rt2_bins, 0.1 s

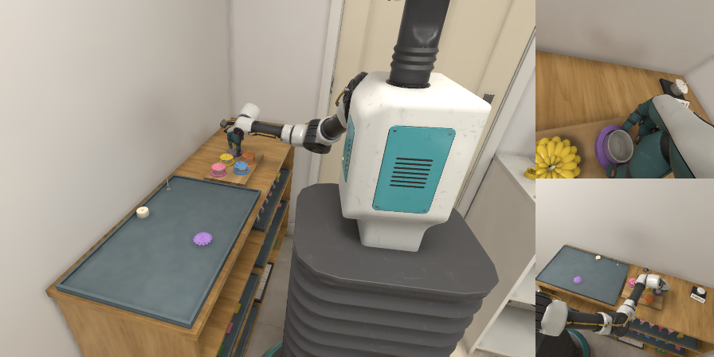R 451 -669 42, 1 -2 -100, 63 -78 2, 33, tips 15 14 125, 15 80 126, 6 43 71, -9 41 64, -21 40 57. Base. Camera 171 539 650, 9 -85 -52, -99 -13 4

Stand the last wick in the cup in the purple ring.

0 128 128 128 128 128 128 168 128 128 128 128 128 128 128 128 129 128 128 129 128 127 129 128 128 128
